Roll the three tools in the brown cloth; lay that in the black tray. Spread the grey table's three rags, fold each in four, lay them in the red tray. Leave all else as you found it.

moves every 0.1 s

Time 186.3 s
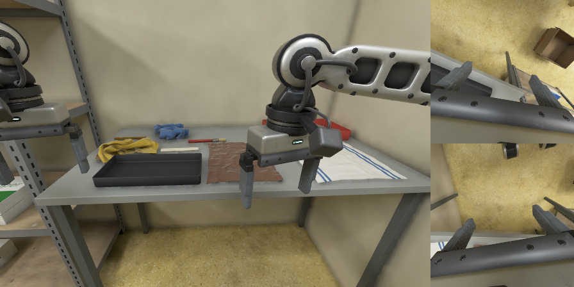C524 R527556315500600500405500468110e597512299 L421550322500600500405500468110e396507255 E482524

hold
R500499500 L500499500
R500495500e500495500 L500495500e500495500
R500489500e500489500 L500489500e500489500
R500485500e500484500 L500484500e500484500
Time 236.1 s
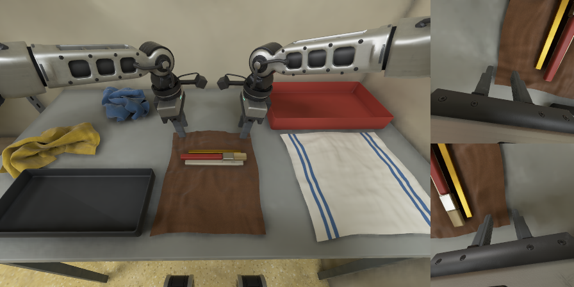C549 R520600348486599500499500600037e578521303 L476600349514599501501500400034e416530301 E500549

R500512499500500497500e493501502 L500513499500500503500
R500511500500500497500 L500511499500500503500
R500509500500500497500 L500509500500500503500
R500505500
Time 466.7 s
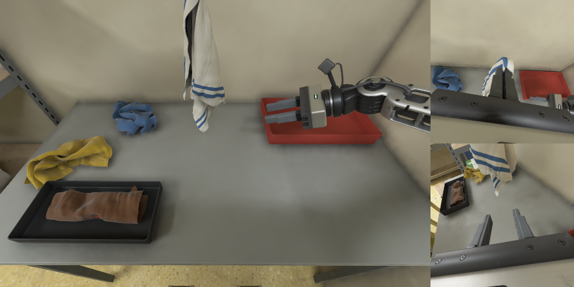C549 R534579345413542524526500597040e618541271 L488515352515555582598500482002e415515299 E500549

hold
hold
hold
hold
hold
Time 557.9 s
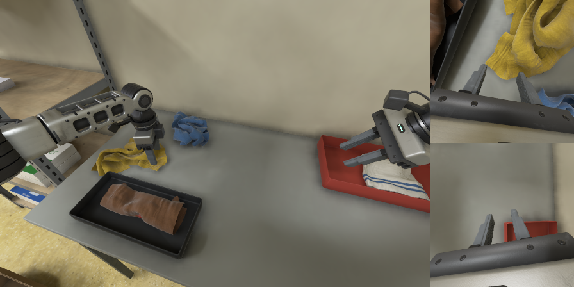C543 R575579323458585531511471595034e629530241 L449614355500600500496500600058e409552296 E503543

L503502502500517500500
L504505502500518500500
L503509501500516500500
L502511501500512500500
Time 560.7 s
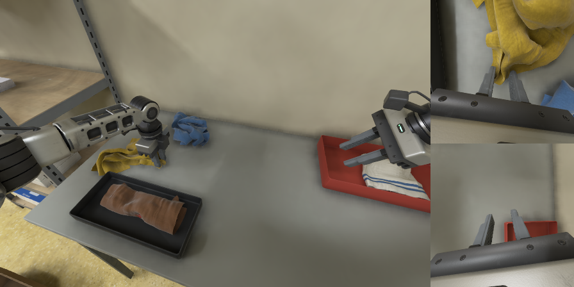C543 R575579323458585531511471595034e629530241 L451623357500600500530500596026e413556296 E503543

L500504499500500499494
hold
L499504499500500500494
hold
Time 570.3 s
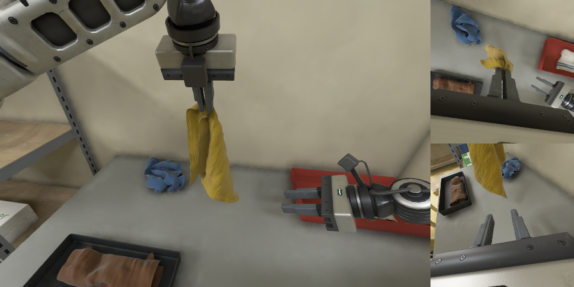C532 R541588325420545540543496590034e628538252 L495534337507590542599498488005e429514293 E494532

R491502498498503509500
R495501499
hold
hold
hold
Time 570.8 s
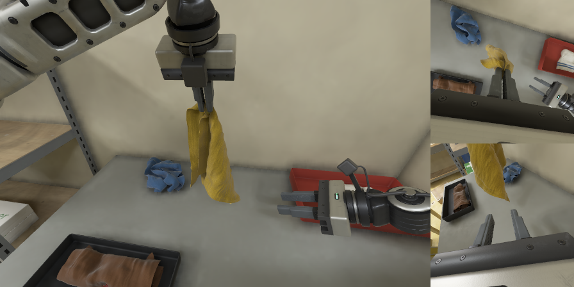C532 R539589325419541541545500589034e628539252 L495534337507590542599498488005e429514293 E494532

L500500500499497499500
L500500501499493497500
L500500501500491496500
L500500500500490496500
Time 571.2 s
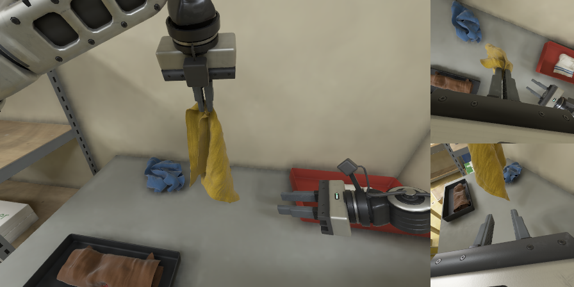C532 R539589325418541541545500589034e628539252 L495534337506591542600495496005e429514293 E494532

L500500500499489495500
L501500501499488494500
L500500501499487494500
L500499501499487494500
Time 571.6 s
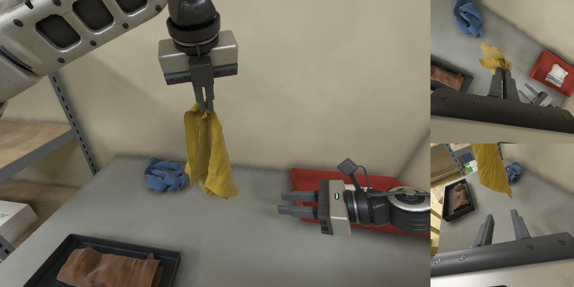C532 R539589325418541541545500589034e628539252 L495534337506591542598487514005e430514293 E494532

L500499501499486493500
L501500501499485493500e500494498
L501500501499485493500e498490496
L500499501499484493500
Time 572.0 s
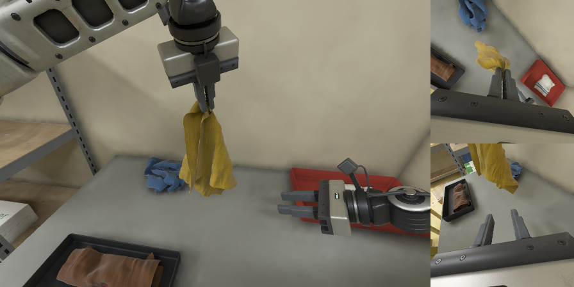C532 R539588325418541541545500589034e628539252 L495533338506591542591478535005e429512292 E494532

L499500501499484493500
L500501501499484493500
L500500501499484492500
L500500501499484492500
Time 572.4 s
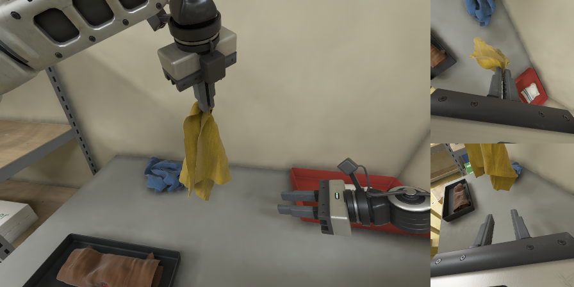C532 R539588325418541541545500589034e628539252 L495533338506591542577469555005e430512292 E494532

L500500501499484492500
L501500501498484493500
L500500501498484493500e501497499
L500500501499485493500
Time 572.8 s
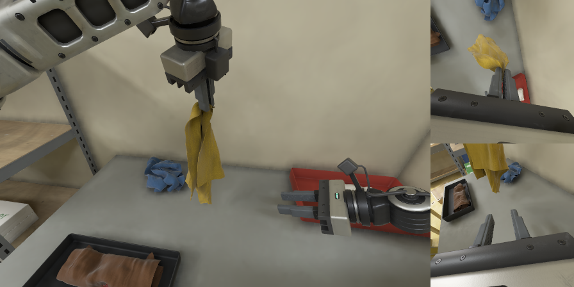C532 R539588325418541541545500589034e628539252 L495533339506591541558463573005e430512292 E494532

L500499500500486493500
L500500500499486494500
L500500501499487494500
L501500501499488494500
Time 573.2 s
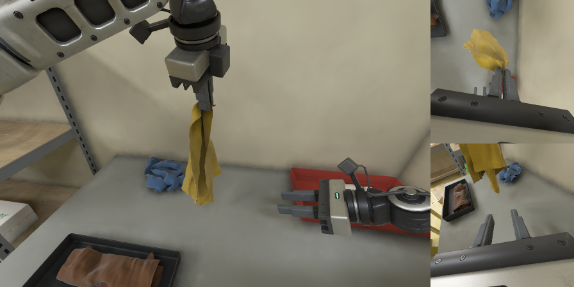C532 R539588325418541541545500589034e628539252 L495533339506591542538459583005e430512292 E494532

L500500501499489495500
L500500501499489495500
L500500501499490496500
L500500500500492497500
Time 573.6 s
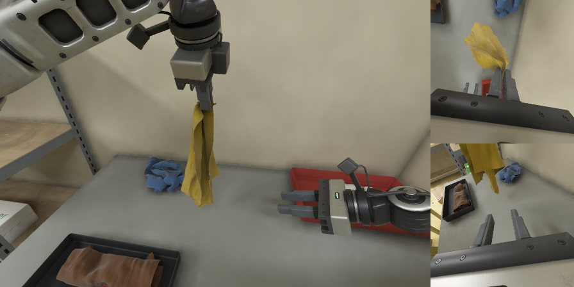C532 R539588325418541541545500589034e628539252 L495533339506591542521458588005e430513293 E494532

L500500500500496498500
hold
hold
hold
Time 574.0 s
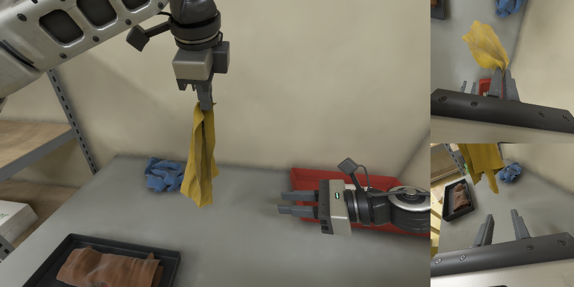C532 R539588325418541541545500589034e628539252 L495533339506591542517458589005e430513293 E494532

hold
hold
hold
R493499500499499500500
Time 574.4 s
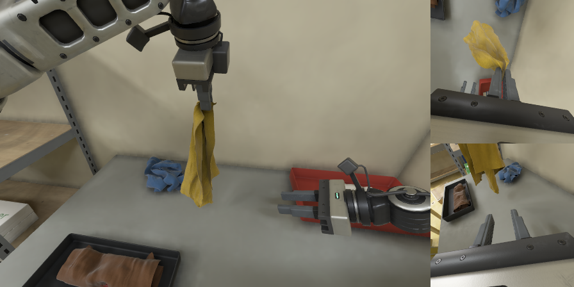C532 R539588325418541541545500589034e628539252 L495533339506591542517458589005e430513293 E494532

R486497500499498499500
R481496500499497498500
R479496500499496497500
R476496500499495497500e493492524
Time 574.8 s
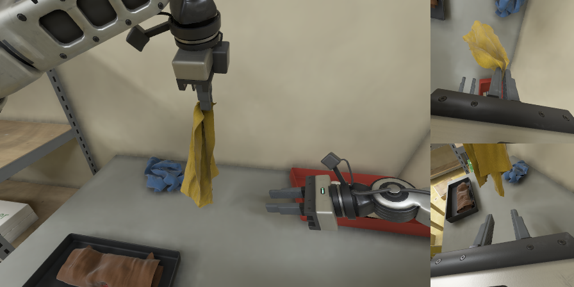C532 R530587325418544536540500592034e626538258 L495533339506591542517458589005e430513293 E494532

R474495500499495497497
R473495500499495496500
R472495500499495496500
R472495500499495497500
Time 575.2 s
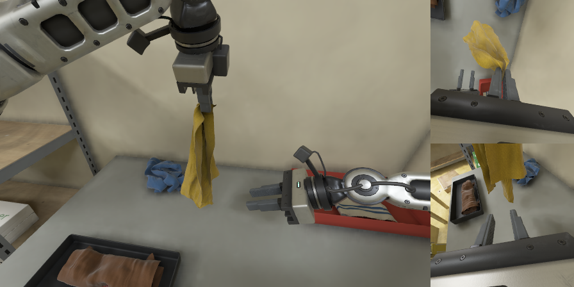C532 R518585325418549529533499594031e621534270 L495534339506591542517458589005e430513293 E494532

R473495500499495498500
R475495500499495498500
R477496500499495498500
R480496500499496498497
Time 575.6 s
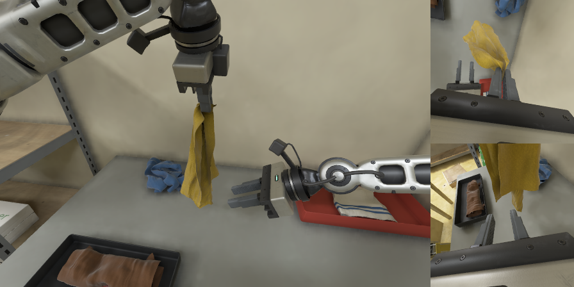C532 R508584325417552522526500597031e614529281 L495534339506591542517458589005e430513293 E494532

R484496500499497498500
R491498500
R497500500500499500500e496496503
Re499498500
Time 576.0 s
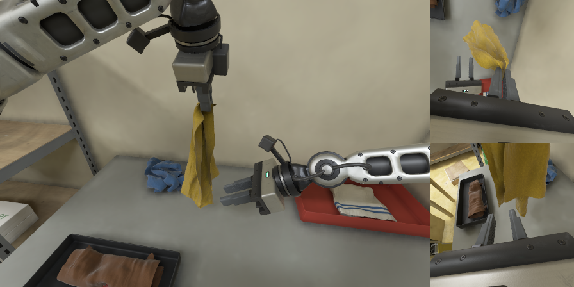C532 R505582325418553520524500597028e610525285 L495534339506591542517458589005e430513293 E494532

hold
hold
R500500499
hold
hold
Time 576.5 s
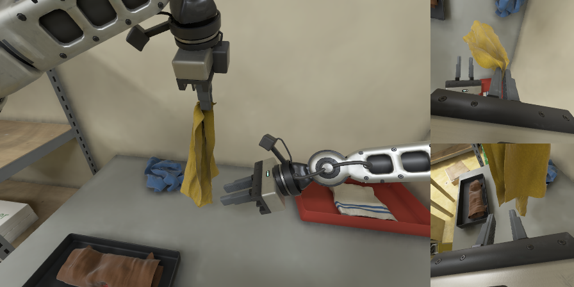C532 R505582325418553520524500597028e610525285 L495533339506591542517458589005e430513293 E494532

hold
R495502499500504500500
R492503497500507501500
R491502496501509502500e471461513
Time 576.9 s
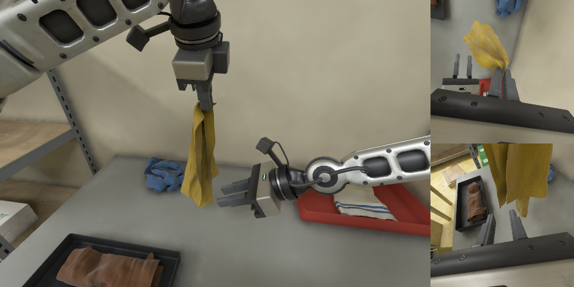C532 R502583324418552525530501595028e606518287 L495533339506591542517458589005e430513293 E494532

R492503498501512502503e474471512
R491506499502513502500e475484514
R490508498501513502500e476494515
R488507498501511503500e479500515
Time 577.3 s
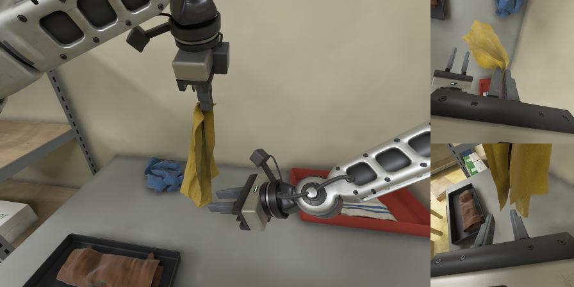C532 R498585323423549541547500588031e595510293 L495534339506591542517458589005e430513293 E494532

R489506500501509502500e481506514
R488506502501507502500e486510513
R488506504500505501500e489513511
R488507506500504501500e491515510
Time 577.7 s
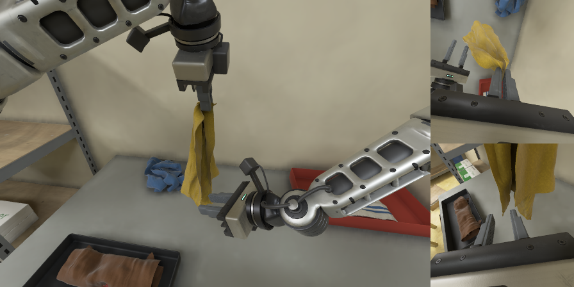C532 R493588324426547548555500584031e588514298 L495534339506591542517458589005e430513293 E494532

R488507509500504500500e491516509
R488508510500503500500e490516509
R488507510500503500500e492515508
R490505509e493513506
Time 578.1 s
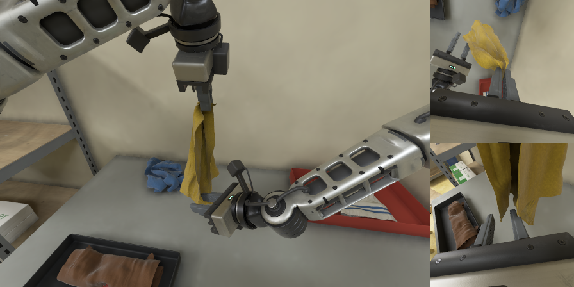C532 R488592328428547552559501581031e585520302 L495534339506591542517458589005e430513293 E494532

R492505507500502500500e496512504
R495503505
hold
R500499500
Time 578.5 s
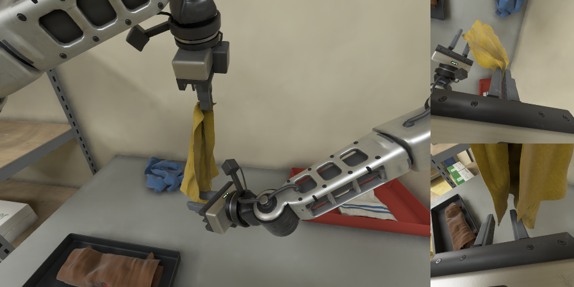C532 R486592330429547553560500580031e583523303 L495533339506591542517458589005e430513293 E494532

hold
hold
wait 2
R500500500500500500493
Re501502500
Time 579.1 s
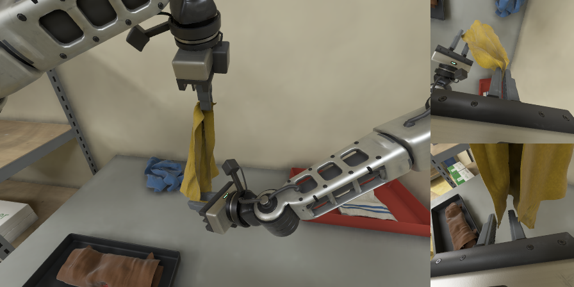C532 R487592330429547553560500580024e583523303 L495533339506591542517458589005e430513293 E494532

hold
Re501502500
hold
R500500501500500500490
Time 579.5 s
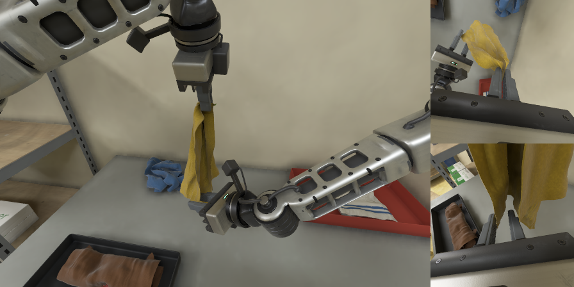C532 R487593330429547553560500580014e584524303 L495534339506591542517458589005e430513293 E494532

R499500501
hold
hold
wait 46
R500500500500500500493
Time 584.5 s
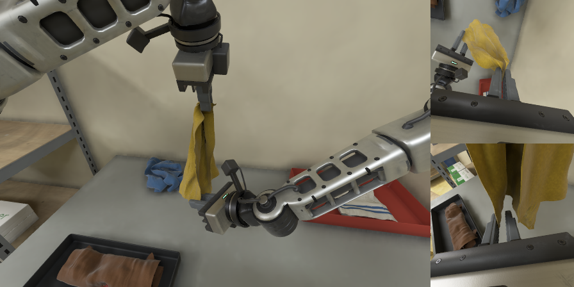C532 R486592330429547553560500580014e583524303 L495534339506591542517458589005e430513293 E494532

hold
R499500501
hold
R500501500500500500495
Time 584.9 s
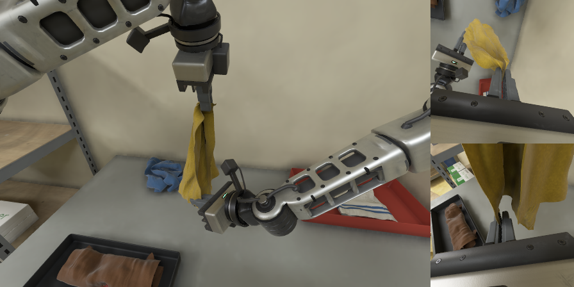C532 R486592330429547553560500580002e583524303 L495534339506591542517458589005e430513293 E494532

hold
R500500500
hold
hold
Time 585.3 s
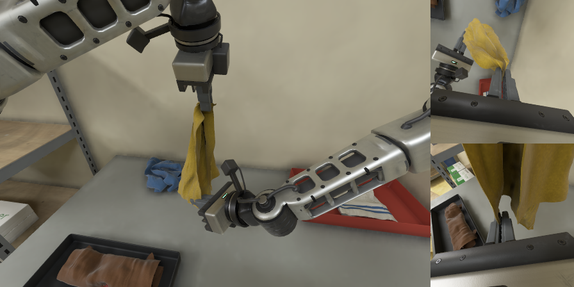C532 R486593330429547553560500580002e583524303 L495534339506591542517458589005e430513293 E494532

hold
hold
R500499500
hold
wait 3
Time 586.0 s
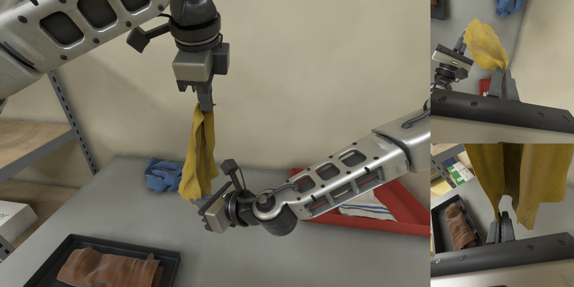C532 R486592330429547553560500580002e583524303 L495534339506591542517458589005e430513293 E494532

R504499499500496498500
R508498499499492497500
R511496499498489497500 L499500500
R513496499498486497500
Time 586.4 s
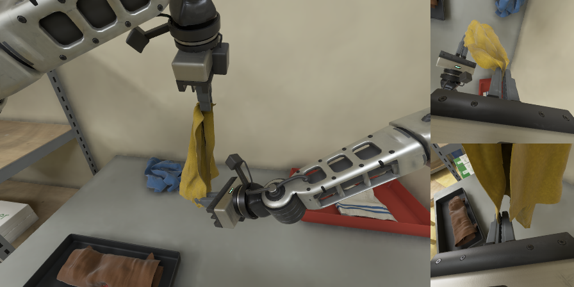C532 R489591330425550543550500587002e587521301 L495534339506591542517458589005e430513293 E494532

R514496499499484497500 L498500500
R515496499499483497500
R515496499499482498500 L499500501
R516495499499482500500 L498500501
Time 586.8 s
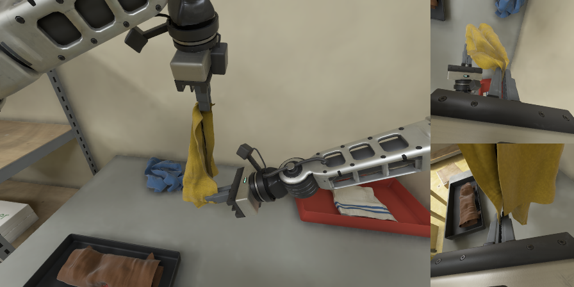C532 R496589329419553523526499596002e597521295 L495534339506591542517458589005e430513293 E494532

R518496498499483501500
R518495498499484502500 L498500500
R518494498500486502500 L498500500
R518493498500488502500 L498500500
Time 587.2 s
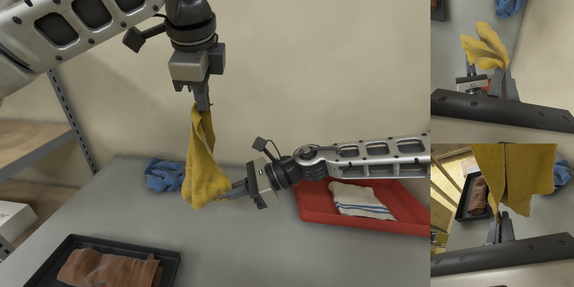C532 R504587329414551504505500600002e605529290 L494534340506591542517458589005e429513293 E494532

R517493498500491502500 L498500500
R516493498500495501500 L497500500
R516490499500498500500 L497500501
R517487499500499498500e509488489 L497501501499500499500
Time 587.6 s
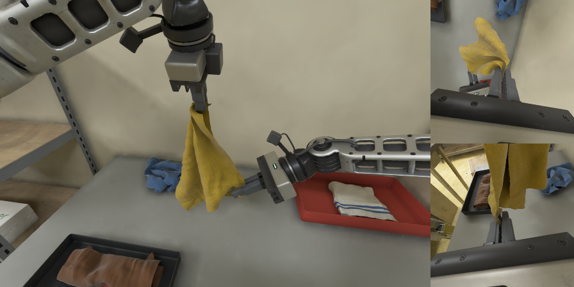C532 R511583328414551499498500600002e609530286 L493534340507591542517458589005e428514292 E494532

R519485499500500495500e507482489 L496503501499500497500
R519482500499501493500 L495504500498500496500
R519480500499502492500e508484486 L494505500498500496500
R520477500499502491500e509489485 L494505501497500496500
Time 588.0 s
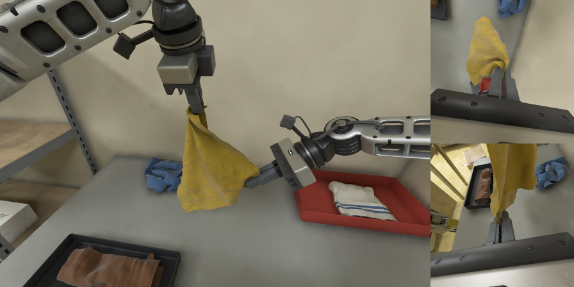C532 R519575328419559500501501600002e613522281 L491536340512591539515459590005e425516292 E494532

R520476500499502489500e508490486 L494507501497500495500
R519475500500502488500 L494507501497500495500
R518476500500503489500e504489490 L493507501497500495500
R518477500499503489500e503491492 L494506501497501495500
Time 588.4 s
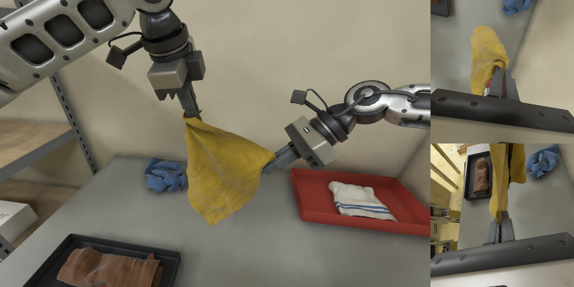C532 R528565328430571503505501600002e615518275 L488538340518592535512463592005e421520292 E494532

R516479500499502490500e501490494 L495506501497501495500
R514481500500502491500e499488495 L495506501497500495500
R512484500500502492500 L495505501497500496500
R510487500500501494500 L497504500
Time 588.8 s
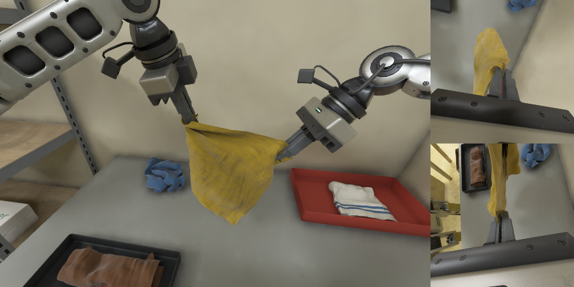C532 R533557328440580504508500600002e615513273 L486541341525592531511466593005e417523292 E494532

R506493500 L498502500499500499500
R502498500500500499500
hold
hold
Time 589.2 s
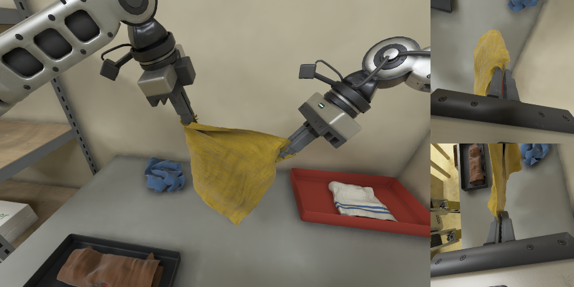C532 R534556328442581504508500600002e615512273 L486541341525592530510466594005e417524291 E494532

hold
hold
hold
hold
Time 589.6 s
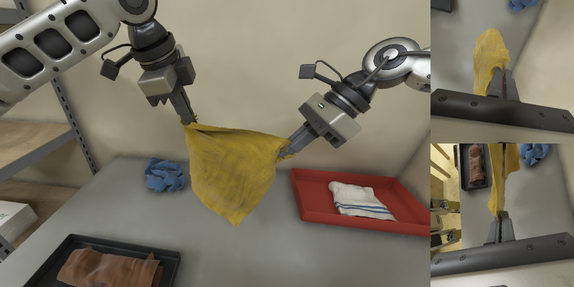C532 R534556328442581504508500600002e615512273 L486541341525592530510466594005e417524291 E494532

hold
R499490501501501498500 L500504500499500498500
R498480502503502496500 L500509500498501496500
R497472503504502494500 L500513500497502494500
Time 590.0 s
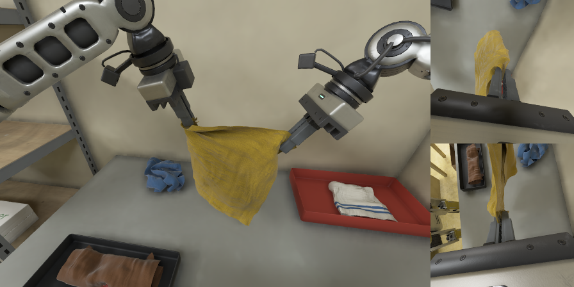C532 R534551329445583508510497599002e614510273 L486544341529591528510468594005e416526291 E494532

R496468504504503493500 L501514500496502493500
R496466504505503493500e487476499 L501516500495502493500
R496466504505503493500 L501517500495502492500
R496468504505503493500 L502516500496501492500
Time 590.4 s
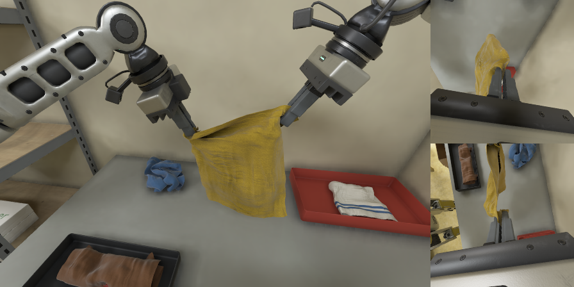C532 R532536331454588516514489599002e609501273 L487550341540589521509473596005e413533291 E494532

R495472505505503493500 L502516500496501493500
R494476504505503494500 L504516499496502493500
R494479504505503495500 L507517499496502493500
R493480505505503495500 L511518498496502493500
